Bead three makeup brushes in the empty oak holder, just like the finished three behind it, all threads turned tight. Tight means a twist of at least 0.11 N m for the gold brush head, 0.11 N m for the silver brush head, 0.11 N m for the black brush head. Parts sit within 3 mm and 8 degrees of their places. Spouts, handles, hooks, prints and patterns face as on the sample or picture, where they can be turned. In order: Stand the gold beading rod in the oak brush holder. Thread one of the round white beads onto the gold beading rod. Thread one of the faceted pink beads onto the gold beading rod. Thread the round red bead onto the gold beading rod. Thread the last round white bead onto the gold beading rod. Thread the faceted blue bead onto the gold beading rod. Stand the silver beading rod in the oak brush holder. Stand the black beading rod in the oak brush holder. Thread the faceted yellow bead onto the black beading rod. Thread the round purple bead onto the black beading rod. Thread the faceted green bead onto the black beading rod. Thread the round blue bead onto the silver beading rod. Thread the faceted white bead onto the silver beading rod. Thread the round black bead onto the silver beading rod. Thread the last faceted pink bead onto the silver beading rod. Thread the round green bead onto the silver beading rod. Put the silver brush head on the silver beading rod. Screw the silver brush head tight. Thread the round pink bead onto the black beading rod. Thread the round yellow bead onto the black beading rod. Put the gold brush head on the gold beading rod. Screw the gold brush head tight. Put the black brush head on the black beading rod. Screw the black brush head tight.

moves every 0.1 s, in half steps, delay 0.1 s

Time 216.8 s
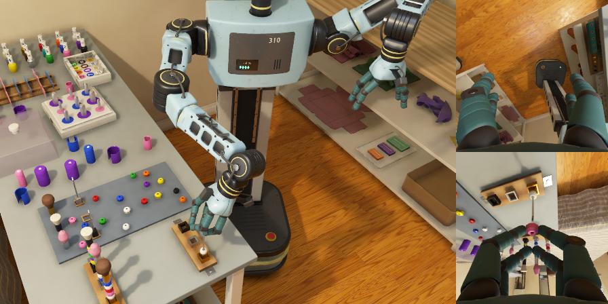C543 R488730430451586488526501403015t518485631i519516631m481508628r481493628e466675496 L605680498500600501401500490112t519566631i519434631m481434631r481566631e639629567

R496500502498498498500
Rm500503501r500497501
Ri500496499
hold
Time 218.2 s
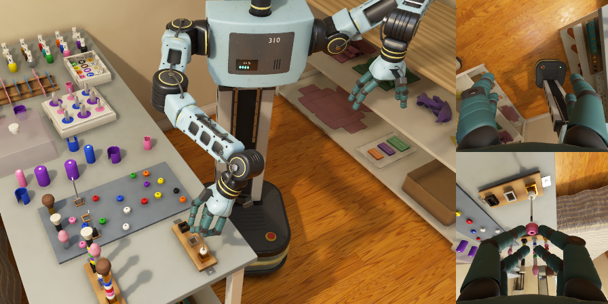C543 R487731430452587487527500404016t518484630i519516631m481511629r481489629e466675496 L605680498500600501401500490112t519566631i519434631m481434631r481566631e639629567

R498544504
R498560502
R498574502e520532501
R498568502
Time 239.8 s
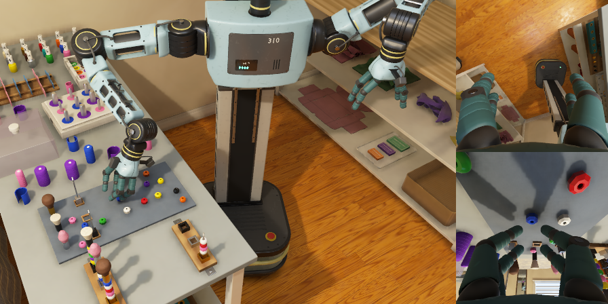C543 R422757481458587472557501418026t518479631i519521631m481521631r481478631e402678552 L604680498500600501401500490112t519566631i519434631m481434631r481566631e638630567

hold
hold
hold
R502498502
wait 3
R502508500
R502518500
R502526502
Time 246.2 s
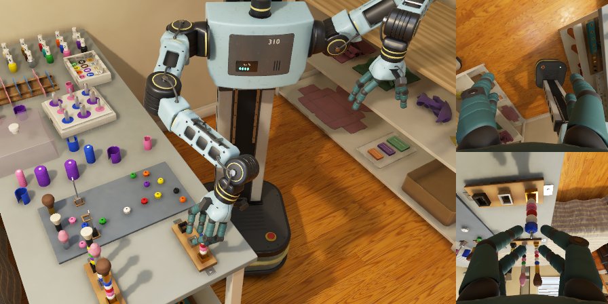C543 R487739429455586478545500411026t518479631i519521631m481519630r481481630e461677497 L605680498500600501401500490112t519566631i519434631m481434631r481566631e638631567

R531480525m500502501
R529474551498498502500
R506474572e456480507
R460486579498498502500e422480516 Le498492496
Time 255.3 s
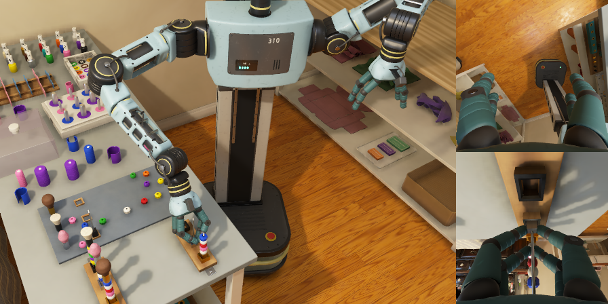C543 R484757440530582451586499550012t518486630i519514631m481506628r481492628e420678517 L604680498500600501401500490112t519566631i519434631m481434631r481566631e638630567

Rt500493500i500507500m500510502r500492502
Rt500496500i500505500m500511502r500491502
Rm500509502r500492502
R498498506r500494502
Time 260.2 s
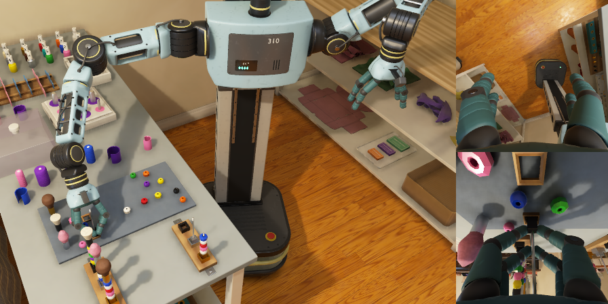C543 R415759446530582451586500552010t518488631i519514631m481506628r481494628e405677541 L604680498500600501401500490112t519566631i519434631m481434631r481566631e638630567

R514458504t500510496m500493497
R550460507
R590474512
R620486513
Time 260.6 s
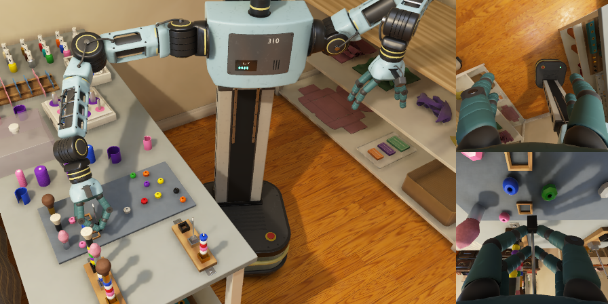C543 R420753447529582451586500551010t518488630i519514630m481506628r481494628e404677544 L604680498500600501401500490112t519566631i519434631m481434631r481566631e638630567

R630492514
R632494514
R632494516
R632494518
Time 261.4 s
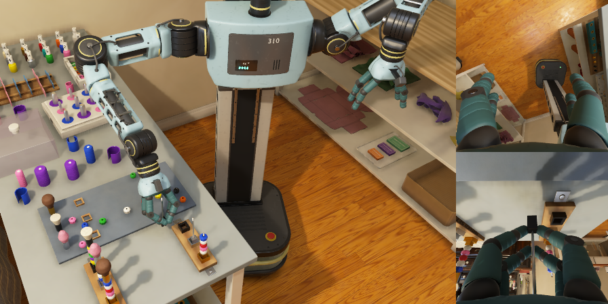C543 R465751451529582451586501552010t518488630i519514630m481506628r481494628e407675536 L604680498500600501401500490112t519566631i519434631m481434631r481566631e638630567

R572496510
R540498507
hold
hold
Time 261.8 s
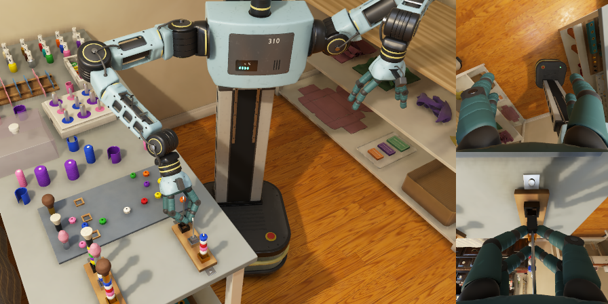C543 R477751453529582451586500551010t518488630i519514630m481506628r481494628e411675529 L604680498500600501401500490112t519566631i519434631m481434631r481566631e638630567

hold
hold
R500498502
hold
hold
R498498502
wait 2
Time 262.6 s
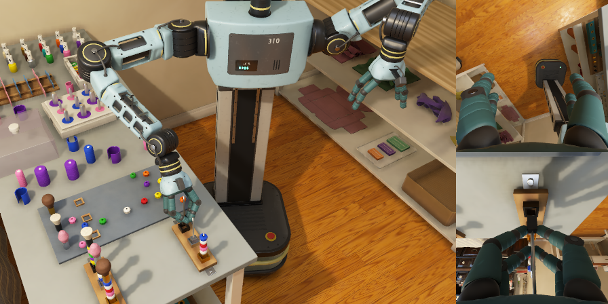C543 R477751453530582451586500552010t518488630i519514630m481506628r481494628e411675529 L604680498500600501401500490112t519566631i519434631m481434631r481566631e638630567

hold
R498506502500500498500
R496514500502502498500
R496520500502502498500
R498522502502500498500
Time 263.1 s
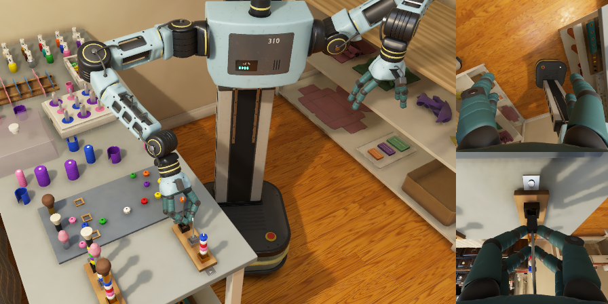C543 R477752452530582451586499551010t518488630i519514630m481506628r481494628e411675529 L604680498500600501401500490112t519566631i519434631m481434631r481566631e638630567

R500522502e506498488
R500520502t500507498i500488496m500495498r500505498e506498490
R500516502t500502499i500496498m500498499r500502499
Rt500499500i500501500m500501500r500499500
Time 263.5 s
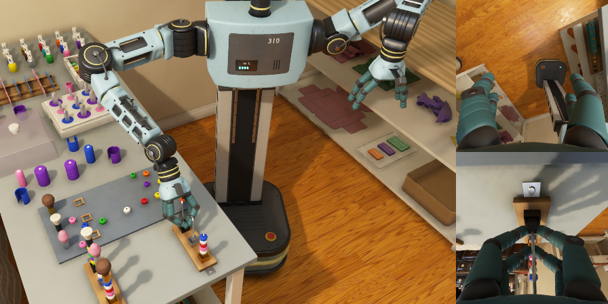C543 R477756452531582452586498551010t518488630i519514630m481506628r481494628e412676527 L604680498500600501401500490112t519566631i519434631m481434631r481566631e638630567

R500502502t500497500i500503500m500503500r500497500
Rt500495500i500505500m500505500r500495500
Rt500493500i500507500m500510502r500491502
R500498502i500504500m500510502r500490502
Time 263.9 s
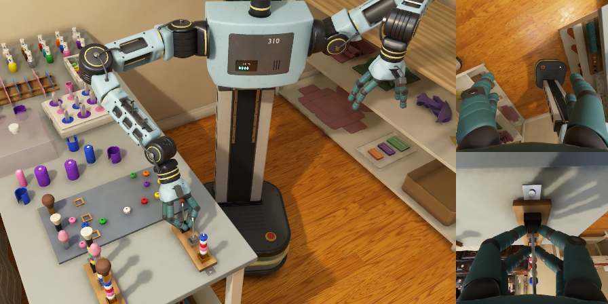C543 R477757452531582452586498551017t518484631i519517631m481509628r481491628e412676527 L604680498500600501401500490112t519566631i519434631m481434631r481566631e638630567

Rm500508502r500492502
R498498504m500506501r500494501
R489498520502490502500m500504501r500496501
R479498535502478504500
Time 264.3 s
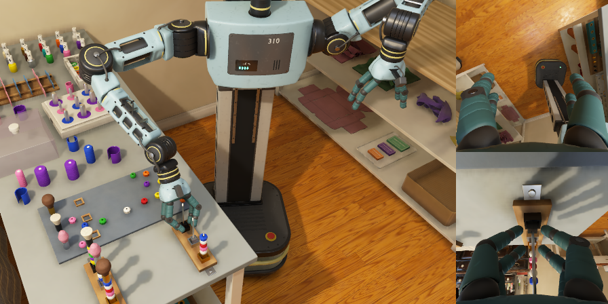C543 R477757452531582452586498551026t518479631i519521631m481519630r481481630e412676527 L604680498500600501401500490112t519566631i519434631m481434631r481566631e638630567

R469498553504468506500e473506551
R462500561504462508500e470508555
R460500567506458508500
R460500569506458508500
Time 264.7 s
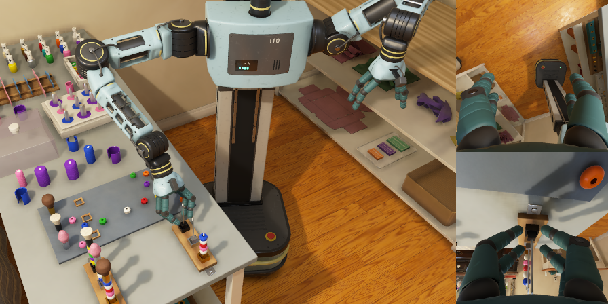C543 R472757460535584459576500565026t518479631i519521631m481521631r481479631e408677535 L604680498500600501401500490112t519566631i519434631m481434631r481566631e638630567

R460498569506458508500
R460498569506458510500
R460498569506456510500
R460500567506458510500
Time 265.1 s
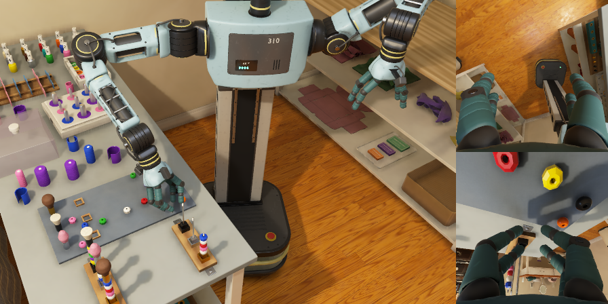C543 R465757473540587471557501582026t518479631i519521631m481521631r481479631e403677546 L604680498500600501401500490112t519566631i519434631m481434631r481566631e638630567

R464500559506462508500
R471500549506470506500
R483500532504480504500
hold
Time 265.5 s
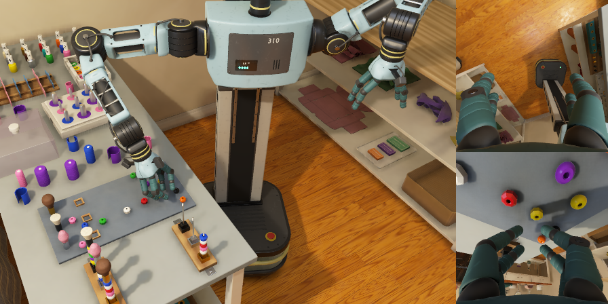C543 R458757484541590483536501593026t518479631i519521631m481521631r481479631e402678555 L604680498500600501401500490112t519566631i519434631m481434631r481566631e638630567

hold
hold
R500508502
R500520502
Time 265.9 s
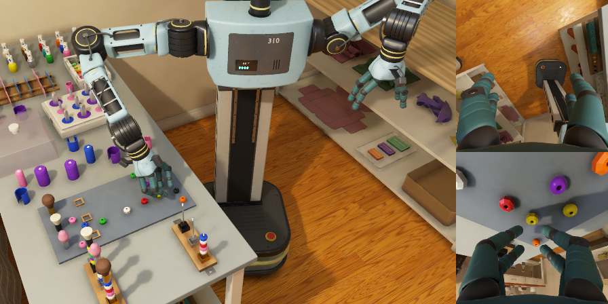C543 R457757485540590486532500595026t518479631i519521631m481521631r481479631e401678556 L604680498500600501401500490112t519566631i519434631m481434631r481566631e638630567

R500526502
R500526502t500504500i500496500m500496500r500504500
R500518502
Rt500504500i500496500m500496500r500504500
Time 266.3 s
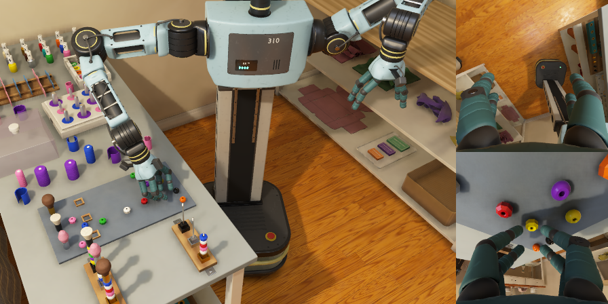C543 R457761485540590486532500595024t518480631i519520631m481520631r481480631e402678554 L604680498500600501401500490112t519566631i519434631m481434631r481566631e638630567

R500502502t500504500i500496500m500496500r500504500
Rt501500500i500500501m500499500r500501500
Rt500503499i500495498m500495498r500505498
Rt500505498i500490497m500491497r500508497
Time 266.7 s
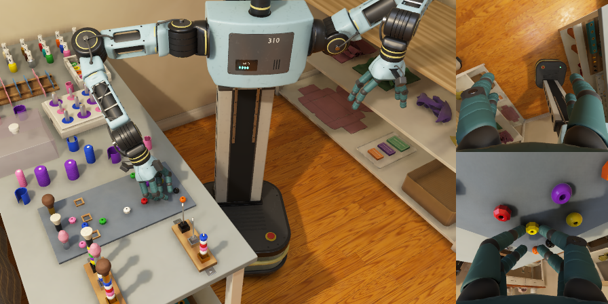C543 R457762486540590486532500595018t518484631i519517631m481516631r481484631e402678553 L604680499500600501401500490112t519566631i519434631m481434631r481566631e638630567

Rm500492497
R500496500t500506498m500494498r500506498
R502480496500504500500
R506458490500506500500t500505499i500493498m500500501r500501500
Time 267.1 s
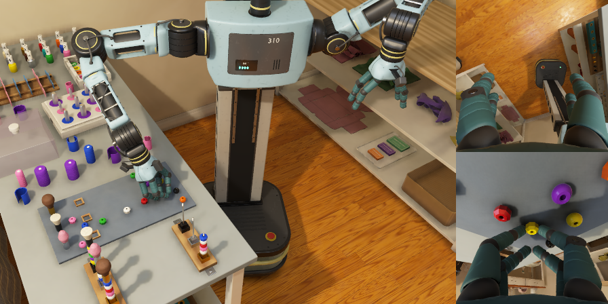C543 R457762486540591486532500595015t518485630i519516630m481508628r481491628e402678553 L604680498500600501401500490112t519566631i519434631m481434631r481566631e638630567

R517436470500510500500t500503500i500496499m500504502r500497502
R529422451500512500500t500502500r500496502
R538414433500514500500
R542412427500514500500
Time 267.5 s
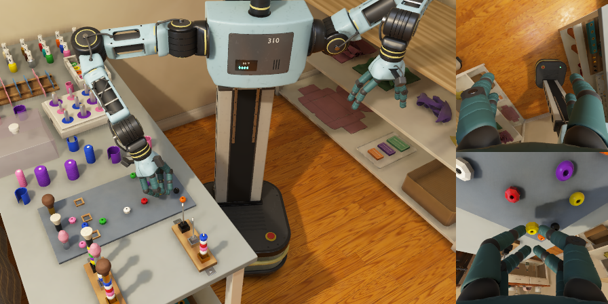C543 R459753481539591484537500593016t518484631i519516631m481510629r481490629e402677552 L604680499500600501401500490112t519566631i519434631m481434631r481566631e638630567

R542410425498514500500
R544412425498514500500
R550422425498514500500e532466427
R558440426500516498500
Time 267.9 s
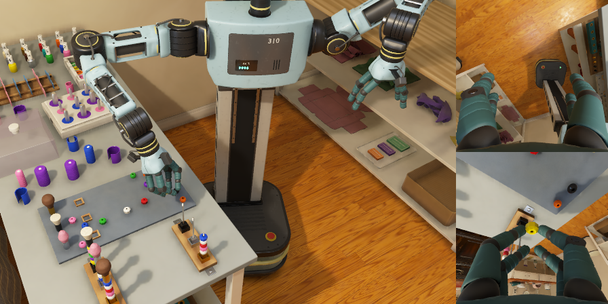C543 R467737467537591481545500589016t518484631i519516631m481511630r481489630e405674541 L604680498500600501400500490112t519566631i519434631m481434631r481566631e638630567

R558466438500514500500
R551492453500510500500
R535502475498506500500
R516502490t500504498i500494498m500499499r500501499
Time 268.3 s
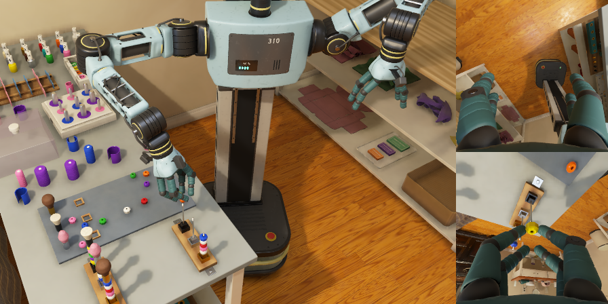C543 R477730455536591478553500585016t518484631i519516631m481511630r481489630e412669528 L604680498500600501401500490112t519566631i519434631m481434631r481566631e638630567

R504500500t500503499i500495499
R500500502m500501500r500499500
Rr500499500
hold
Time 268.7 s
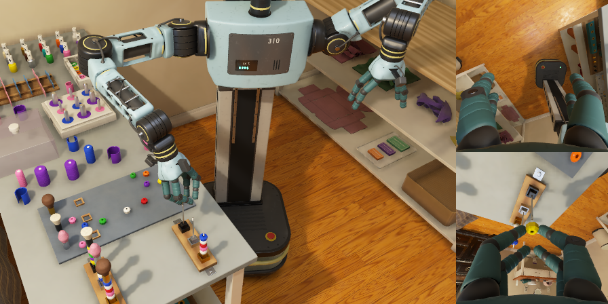C543 R479730453536591477554500584016t518484631i519517631m481510629r481489629e413669526 L604680499500600501400500490112t519566631i519434631m481434631r481566631e638630567

hold
R500510504
R498524504
R498542504
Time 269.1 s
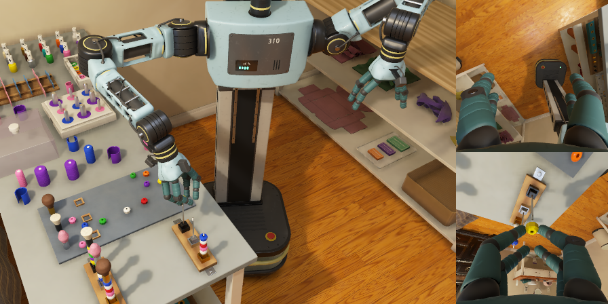C543 R479731453536591477554500584016t518484631i519516631m481512629r481489629e413669526 L604680498500600501401500490112t519566631i519434631m481434631r481566631e638630567

R498556502
R500576502
R500588502
R500582504e514518484
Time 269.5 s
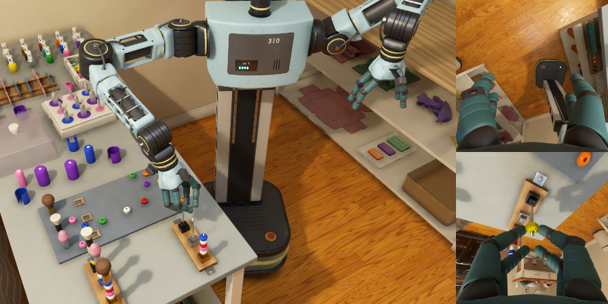C543 R479740453536591477554500584016t518484631i519516631m481512629r481488629e414672525 L604680498500600501401500490112t519566631i519434631m481434631r481566631e638630567

R500566504i501496498m500499500r500501500
R500540504t500501500i500499500
Rt500499500i500501500m500501500r500499500
R500504502t500497500i500503500m500504500r500496500
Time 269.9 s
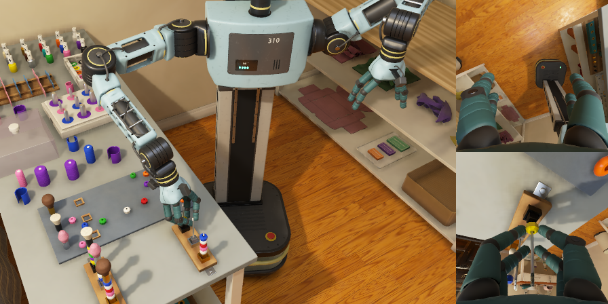C543 R479753453536591477554500584016t518484631i519517631m481511629r481489629e415675522 L604680498500600501401500490112t519566631i519434631m481434631r481566631e638630567

Rt500495500i500505500m500506500r500494500
hold
Rm500505501r500495501
Ri500501500m500505502r500496502
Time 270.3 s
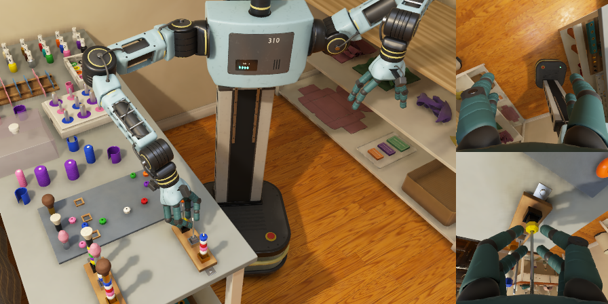C543 R479754453536591477554500584025t518480631i519521631m481516629r481484629e416675522 L604680498500600501401500490112t519566631i519434631m481434631r481566631e638630567

R498498504r500496502
R484490514500504502500m500503501r500497501
R463480527502508504500
R441474548506512506500
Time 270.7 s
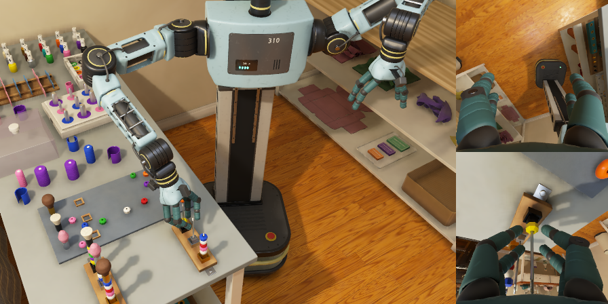C543 R478754454535591477554500584027t518479631i519522631m481520631r481480631e415675523 L604680498500600501401500490112t519566631i519434631m481434631r481566631e638630567

R424476568508516506500r500499500
R420492586508518508500
R425508598508520508500
R431520604508518508500
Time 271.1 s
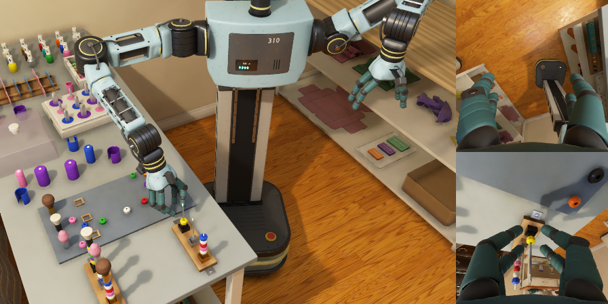C543 R466750464530593477562500579027t518479631i519522631m481521631r481479631e407675536 L604680498500600501401500490112t519566631i519434631m481434631r481566631e638630567

R435526606510518508500
R439528604510518510500
R443528599508518510500e489518604
R454522581506514508500
